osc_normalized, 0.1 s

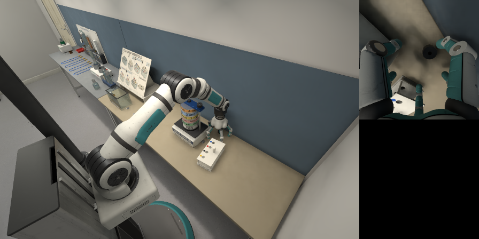R 680 136 835, 0 0 -100, 15 -99 0, 120, tips 0 -68 147, 65 -21 147, 40 55 147, -40 55 147, -65 -21 147. Base. Camera 139 -397 1696, 33 64 -69, 85 -53 -9

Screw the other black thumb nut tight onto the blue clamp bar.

[-0.002, -0.001, -0.024, 0.000, 0.000, 0.000, -0.52, 0.000, 0.000, 0.000, 0.000, 0.000, 0.000, 0.000, 0.000, 0.000, 0.000, 0.000, 0.000, 0.000, 0.000, 0.000, 0.000, 0.000, 0.000]
